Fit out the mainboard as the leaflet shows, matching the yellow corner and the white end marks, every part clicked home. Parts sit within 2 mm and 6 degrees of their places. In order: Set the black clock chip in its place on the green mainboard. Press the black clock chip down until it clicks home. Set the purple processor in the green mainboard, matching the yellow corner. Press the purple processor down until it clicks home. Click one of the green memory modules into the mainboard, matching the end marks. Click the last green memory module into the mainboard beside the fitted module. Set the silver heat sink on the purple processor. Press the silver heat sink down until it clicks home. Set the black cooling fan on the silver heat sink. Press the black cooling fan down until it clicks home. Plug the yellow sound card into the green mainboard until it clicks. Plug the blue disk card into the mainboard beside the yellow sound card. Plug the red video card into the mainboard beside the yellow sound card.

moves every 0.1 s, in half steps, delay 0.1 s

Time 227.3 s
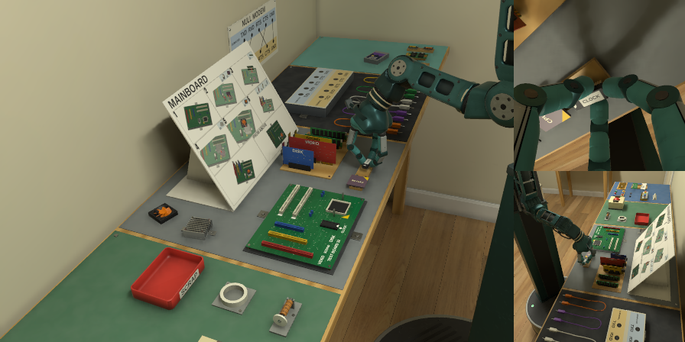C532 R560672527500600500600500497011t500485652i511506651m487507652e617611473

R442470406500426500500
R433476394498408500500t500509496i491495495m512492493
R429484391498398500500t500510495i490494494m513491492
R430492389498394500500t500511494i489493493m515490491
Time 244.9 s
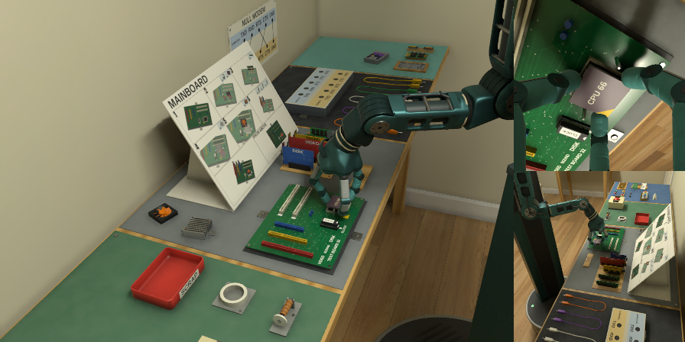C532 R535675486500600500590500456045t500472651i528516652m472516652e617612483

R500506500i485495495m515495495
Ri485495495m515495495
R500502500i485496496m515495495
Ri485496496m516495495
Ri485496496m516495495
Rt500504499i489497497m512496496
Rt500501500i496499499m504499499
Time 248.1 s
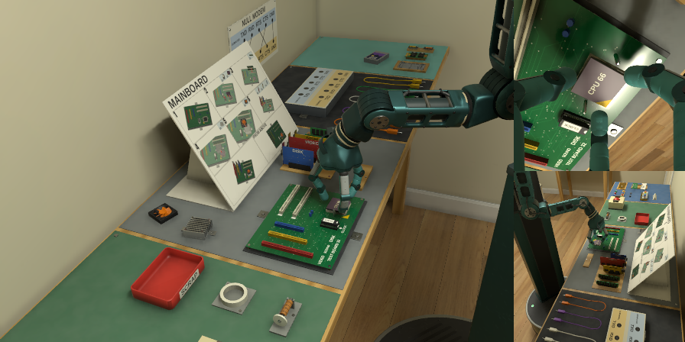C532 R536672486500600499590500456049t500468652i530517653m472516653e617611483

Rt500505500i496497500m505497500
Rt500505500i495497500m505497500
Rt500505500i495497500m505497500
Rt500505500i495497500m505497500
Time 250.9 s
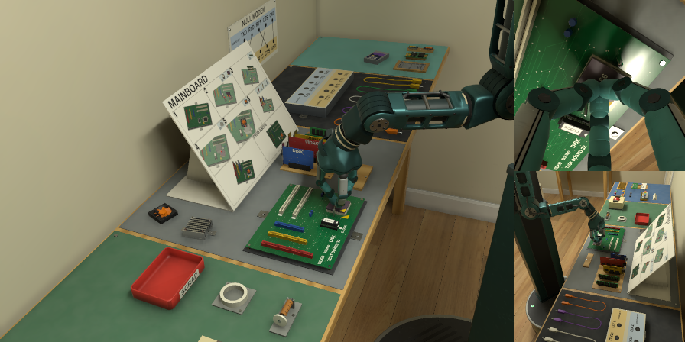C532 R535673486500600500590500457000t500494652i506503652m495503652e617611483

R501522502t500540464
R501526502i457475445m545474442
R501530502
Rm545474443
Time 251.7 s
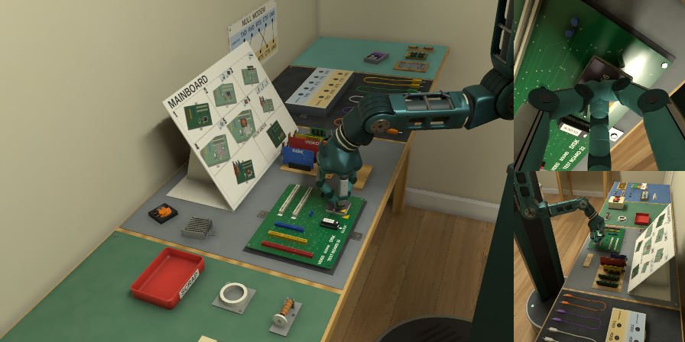C532 R535673486499600500591501459000t500495651i505503651m495503652e616612483

hold
hold
R503502503t500539466i457475447m544474444
R503496503500502498500t500528478i466481465m535480463
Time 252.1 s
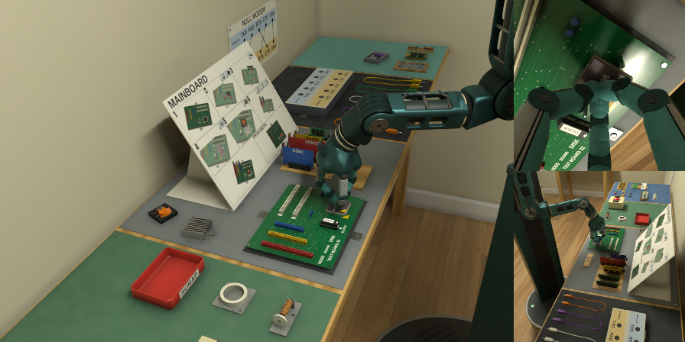C532 R535673486500600500591500459000t500495652i505503651m495503652e617612483

R500480508500518500500t500503494i492495491m509495490
R498462518500538500500t500483500i513508500m486508500
R498454533500568500500t500482501i516509501m484509501
R500456545500592500500
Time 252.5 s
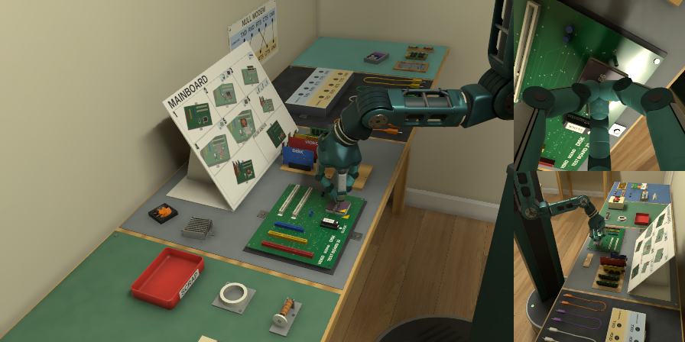C532 R535669488500600500585500447000t500491650i507504649m493504650e616612483

R499460549502606500500
R499464549502608500500
R500468545501608506500
R500472543500604516500
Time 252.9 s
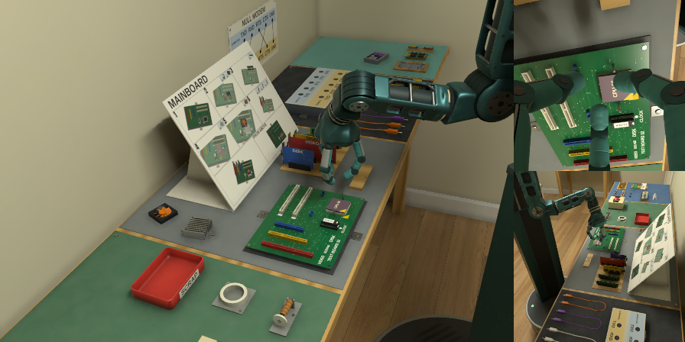C532 R535661497499600500531500405031t500476652i521512652m479512653e607612483

R503478540500596535500
R505482538500592551500
R508486537497590557500
R505486538491592557500
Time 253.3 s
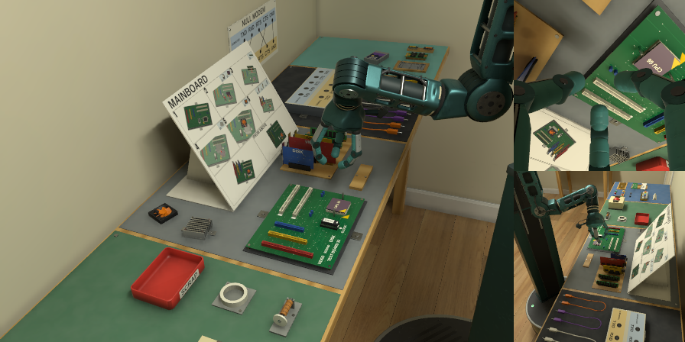C532 R535656505478597506463497407032t500476652i521512652m479512653e606612483

R501490539482592551500
R501492541474594547500
R500494543467594544500
R500494545461592542500
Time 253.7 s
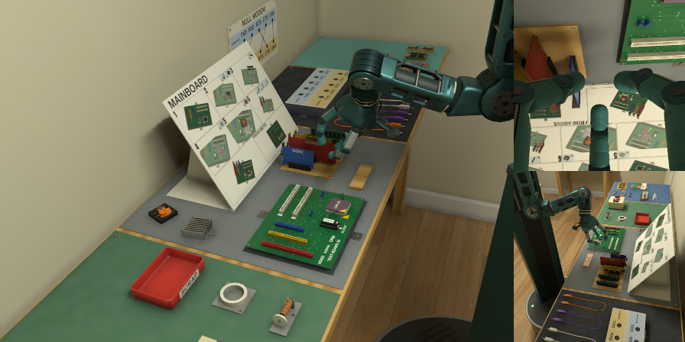C532 R535653514451585520420466451032t500476652i521512652m479512653e613612482

R500496545456590539500
R500498545453590534500
R500500545449590531500
R499502547448590531500
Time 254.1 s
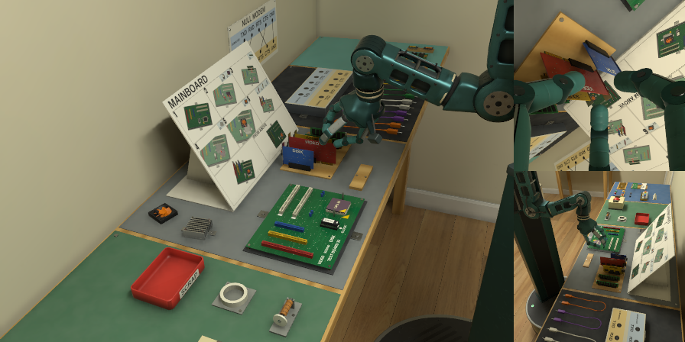C532 R535652524445578531427437528032t500476652i521512652m479512653e610612483

R497504547446590526500
R497506547444590522500
R497506547443590515500
R499508547442590509500
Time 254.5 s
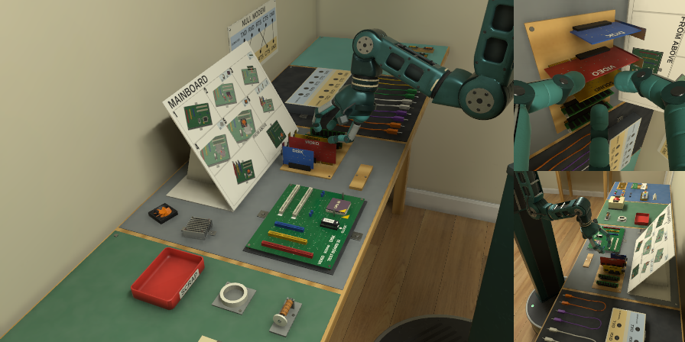C532 R535653533451580534469447579032t500476652i521512652m479512653e607612486

R497510547443590499500
R496512544441590488500
R494512544444588474500
R496514544448588467500
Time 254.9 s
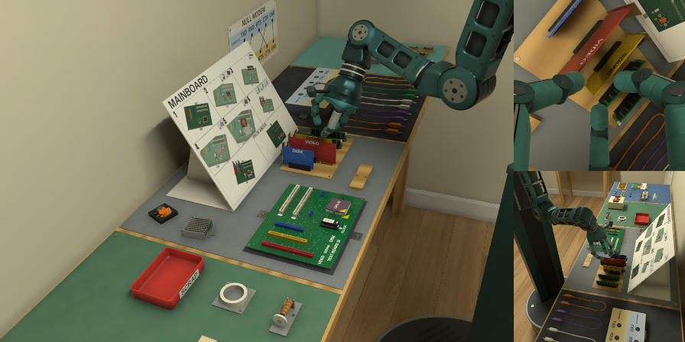C532 R535656543475594521536489593032t500476652i521512652m479512653e596609500

R497518547457590471500
R499522547470596480500
R501526549484598490500
R503530550495596497500
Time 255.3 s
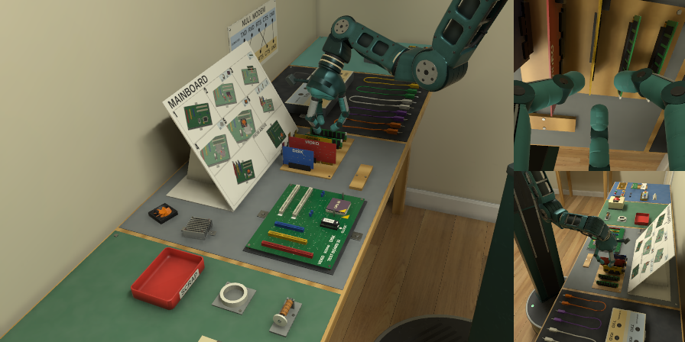C532 R535659552498600502580500560032t500476652i521512652m479512653e590606508

R501534537502574500500
R502536519504548501500
R501526506504524501500
hold
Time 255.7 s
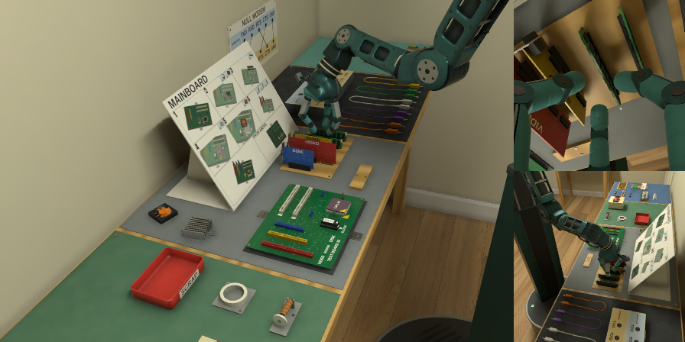C532 R535666559500600500599500511032t500476652i521512652m479512653e591606508

hold
hold
R502508500t500505500i496498500m505497500
R502518500
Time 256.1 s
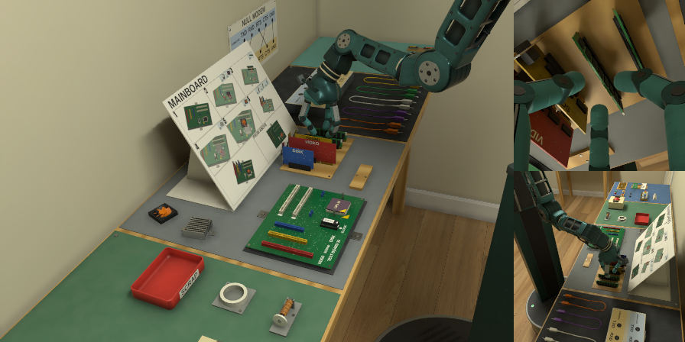C532 R535667559500600501600500507032t500476652i521512652m479512653e592606507

R500524500498500500500
R500524500t500505500i496498500m505497500
R500520500i496498500m505497500
R500514500t500504500m505497500
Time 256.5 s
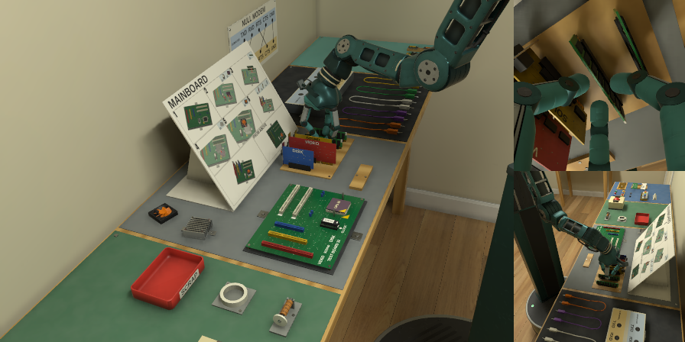C532 R535672559500600500600500507022t500481652i517510652m484509653e592606508

R500508500t500505500i496498500m505497499
Ri496498500m505497499
Rt500505500i496498500m505497500
Rt500505500i496498500
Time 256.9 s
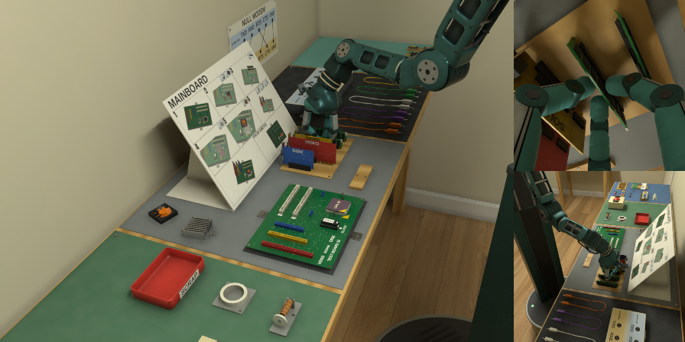C532 R535674559500600500600500507010t500487652i513508652m490506652e591606508

Rt500505500i496498500m499500500
Rt500505500i500500499
Ri498499499m501499499
Rt500516490i479488486m523487485
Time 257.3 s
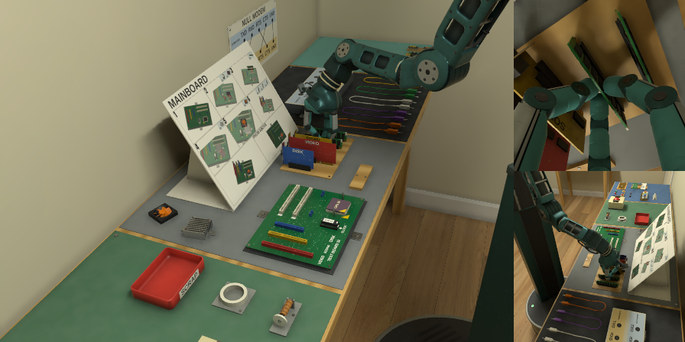C532 R535674559500600500600500507006t500491653i512507653m491505653e591606508

Rt500529477i463479467m538478465
Rt500529477i463479466m536479465
R502496500
R501488502t500527479
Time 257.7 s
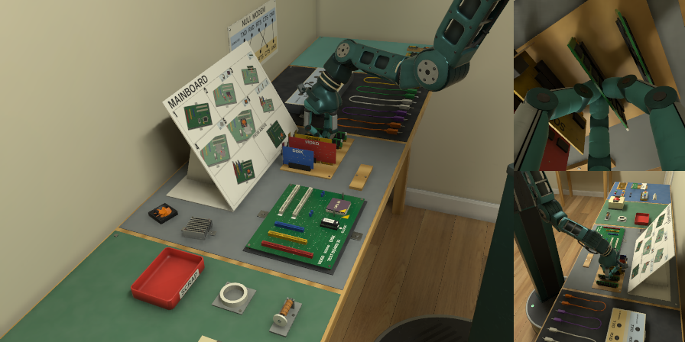C532 R535674559500600500600500507000t500494651i510506652m495503651e592606508

R500476502500496500500
R500458502500478500500
R500440502500456500500t500529478i462478464m536479464
R500422500500428500500
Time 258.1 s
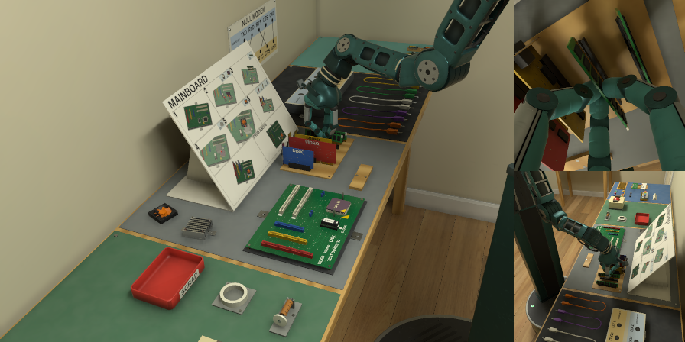C532 R535669559500600500599500513000t500494651i510506652m495503651e591606508

R499410498504406501500t500532473i459477457m539478456
R496416491525404514500t500535469i457475451m541476450
R492430480548412532500t500536467i456475448m542476447
R488446464559414537500
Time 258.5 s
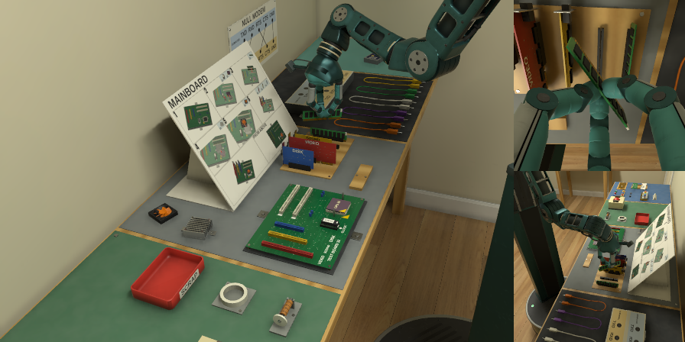C532 R535652560495600507576499565000t500494651i510506651m495503651e589603513

R482452457563412529500
R471466450564412517500
R463478446564410509500
R458490443564408499500
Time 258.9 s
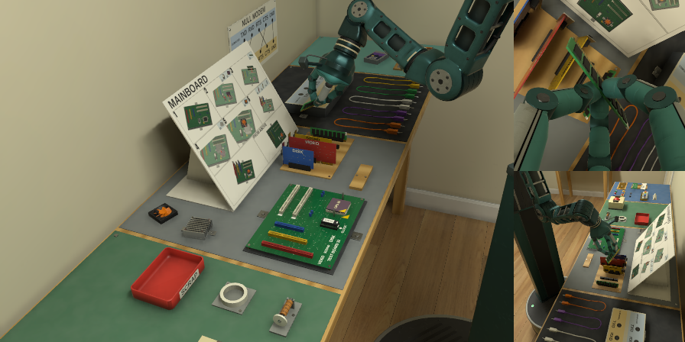C532 R530642552461585535527474593000t500495651i509505651m495503651e596609500

R457498440564408490500
R457500438562410482500
R457500438561412475500
R457500438562412472500
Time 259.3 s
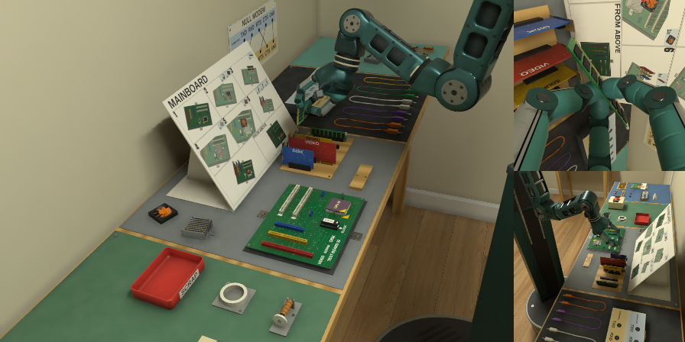C532 R520640539440571537461433563000t500495651i509505651m495503651e597610491

R457504438563412470500
R459510439558412464500
R463516438553412457500
R472522438548410452500
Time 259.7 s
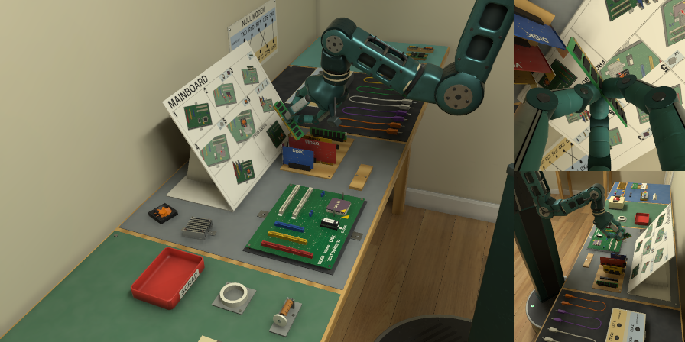C532 R512641527435570529427431504000t500495651i509505651m495503651e595610489

R477530439543410449500
R483536442534410444500
R487542443525412438500
R494546447514414431500
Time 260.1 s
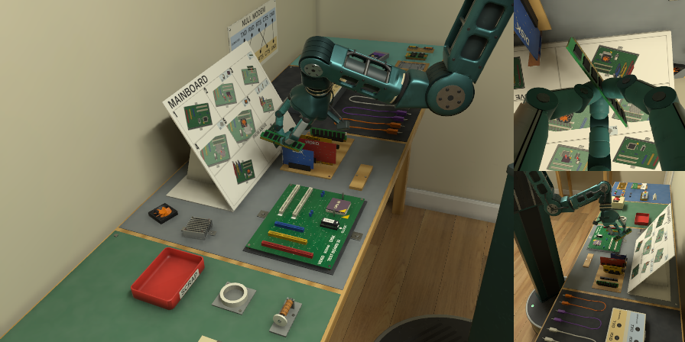C532 R507647514450585514428468438000t500495651i509505651m495503651e587608486

R497550450506416430500
R500554449502414441500t500534470i457475452m541476451
R502558447500416457500t500530476i461477461m537478460
R504558458499430477500
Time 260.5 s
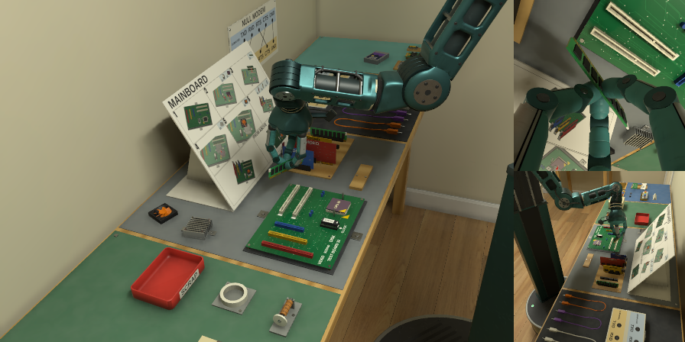C532 R507660502494600501478499402000t500495651i510505651m495503651e573603483

R505550470500452492500t500533472i458476455m540477454
R505532487500476500500t500536467i456475447m542476446
R503512497t500534469i457475451m541476450
Rt500530476i461477461m537478460
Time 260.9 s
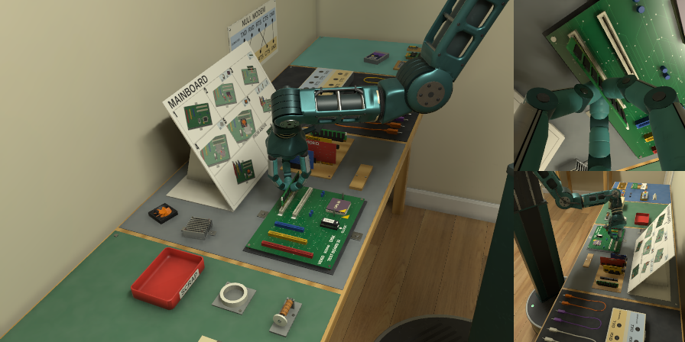C532 R508668496501600500508500400000t500495651i510505651m495503651e574604481

Rt500526480i465480468m534480467
R498500500498500501500
R497502503491502502500t500527480
R495506505485504505500i464479467
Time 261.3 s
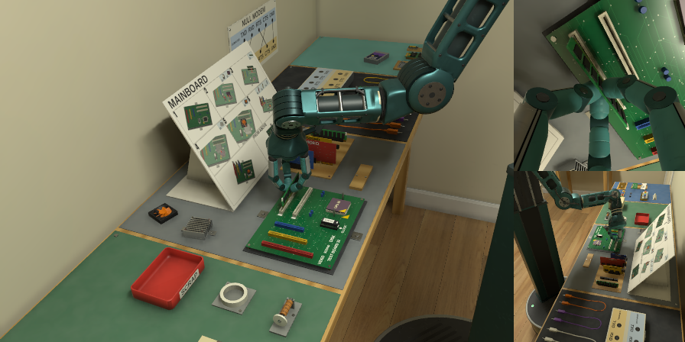C532 R508669496500600500508500400000t500494651i510506652m495503651e575604481

R497510505
R500512502
R500514500
R500514500
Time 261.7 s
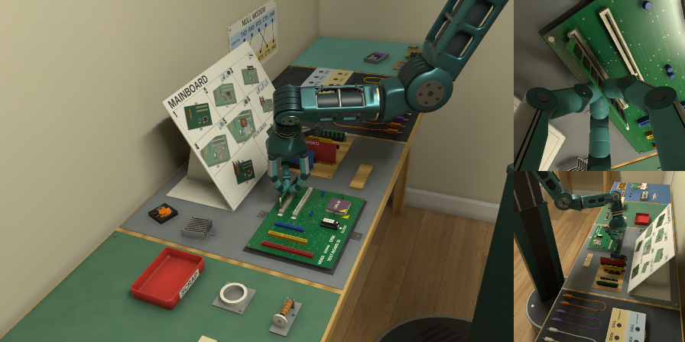C532 R507670497498600493507493400000t500494651i510506652m495503651e575604483

hold
Rt500529478i463478464m536479464
R498506500498500500500t500532474i460477458m539478457
Rt500535469i457475451m541476450
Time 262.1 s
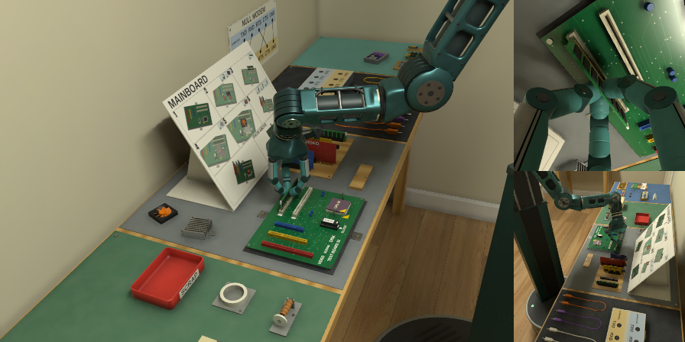C532 R507672497498600493507493400000t500494651i510506651m495503651e575604483

Rt500536468i456475448m542476447
hold
R500512500
R500520500
R500526500
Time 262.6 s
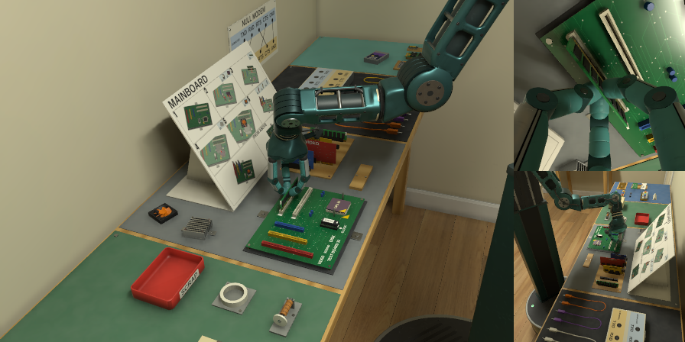C532 R507672497498600492507493401000t500495650i510505651m495503650e575604483

R498530500
R498532500
hold
R498518500i456475450m542476448
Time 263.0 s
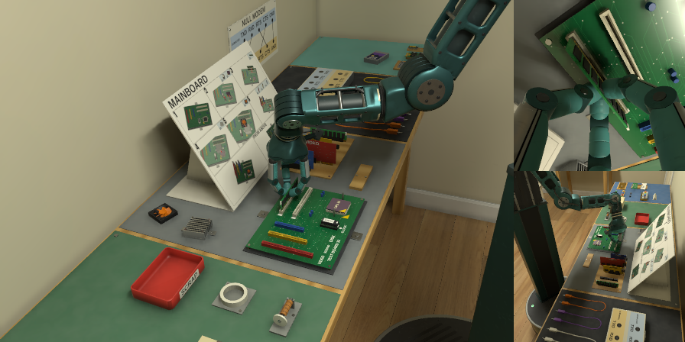C532 R507672497497600493507493400000t500495650i509505650m495503650e574604483

R498508500
R498500500
R498494500
Ri456475449
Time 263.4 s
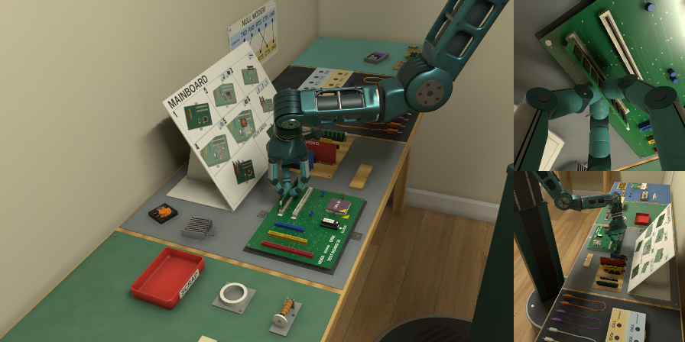C532 R507672497498600492506492400000t500495650i509505651m495503651e575604483

Rm542476447
hold
hold
Rt500532472i459476455m540477454
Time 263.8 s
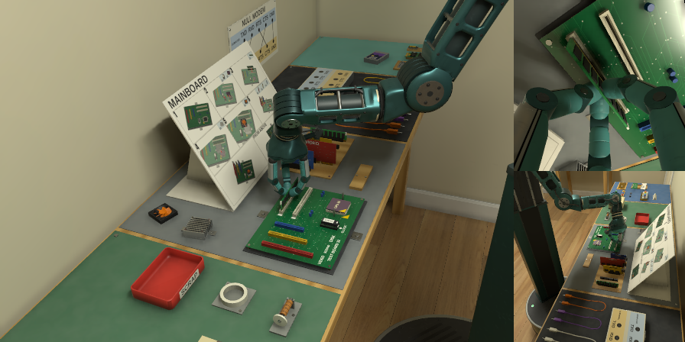C532 R507672497498600492507493400000t500495650i510505651m495503651e575604483

Rt500518487i472484478m525486478
Rt500498499i494497497m502499497
Rt500490502i504502501m492505502
Ri504502501
Ri503502501m492505502
Rm496502501
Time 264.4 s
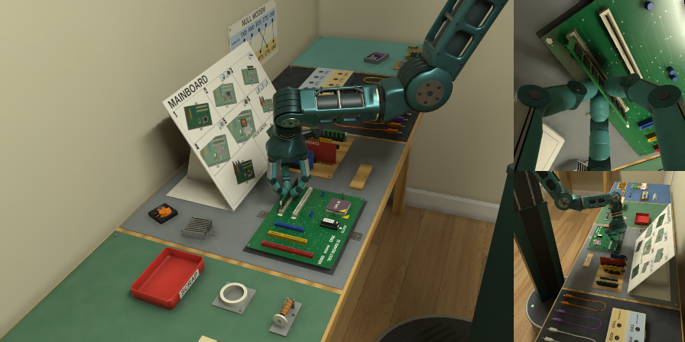C532 R507671497498600492507492401010t500487652i513508652m490506652e575604483

hold
Ri499500500
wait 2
R501472504500510500500t500494500i505503500m495503500
R501446515500524500500t500491500i508505500m492504500
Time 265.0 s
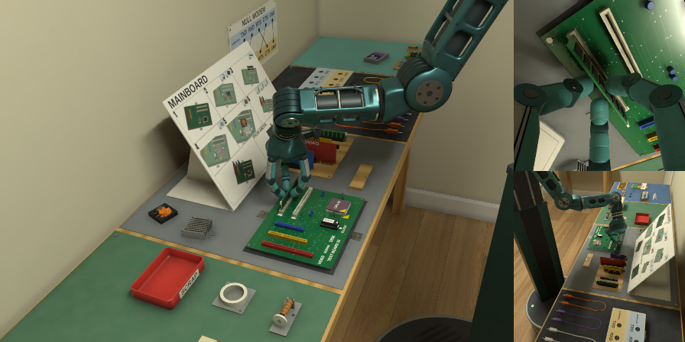C532 R507671497498600492507492401015t500484652i514508653m486508652e575604483

R499438539502558500500
R499448564501588502500
R500462570501598523500
R503474564502594546500
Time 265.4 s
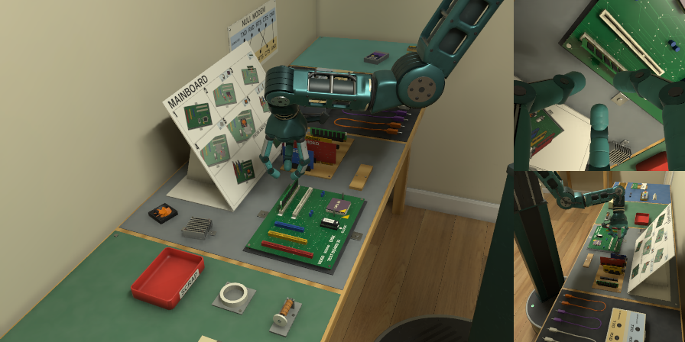C532 R507660504494600494470493405032t500476652i521512653m479512652e571602486

R511480558501594556500
R513478559495596556500
R513482559486596550500
R513488559477598546500
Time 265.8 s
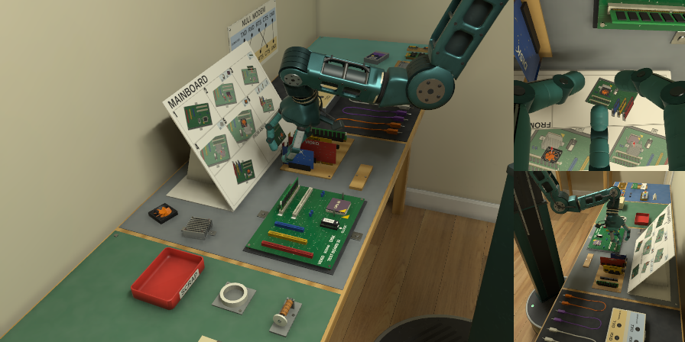C532 R507655517460591509422472444033t500476652i522513653m479512653e580606489

R512492560468598540500
R516494561461598534500
R521492560456598531500
R523494559453596526500
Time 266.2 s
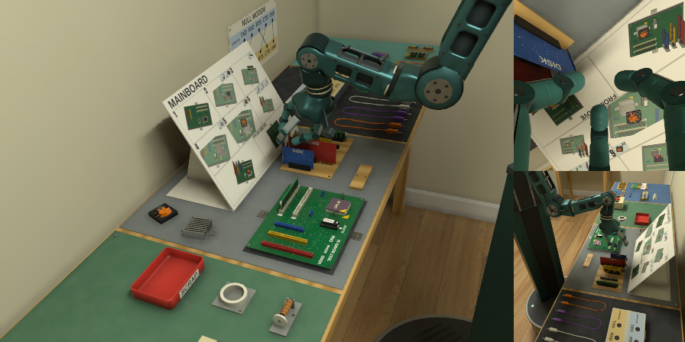C532 R510653532447581527422441522033t500476652i522513653m479512653e587608494

R525498557450596519500
R525500557449596515500
R526504555447596508500
R526506554445596499500
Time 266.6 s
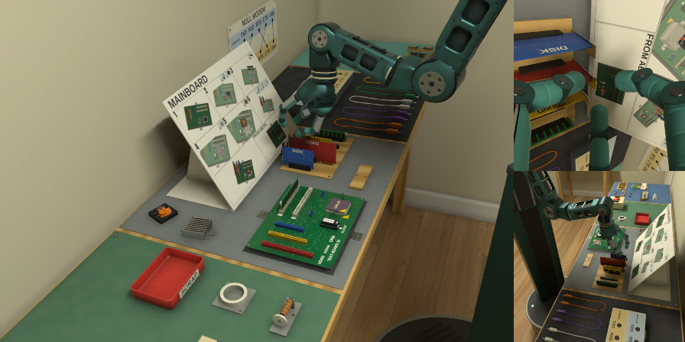C532 R516652543457584532468453582033t500476652i522513653m479512653e587606501

R529508552445596489500
R529510550445594479500
R530512546448592467500
R531514544453590464500
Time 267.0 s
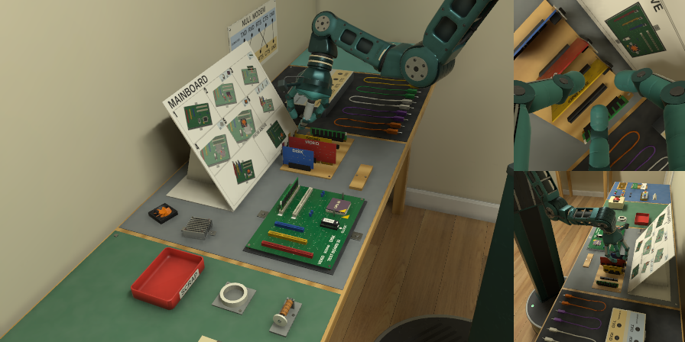C532 R522654553479596520521485597033t500476652i522513653m479512653e583603511

R539520544468598478500
R551526547485606492500
R561532547498608501500
R559536545501602502500
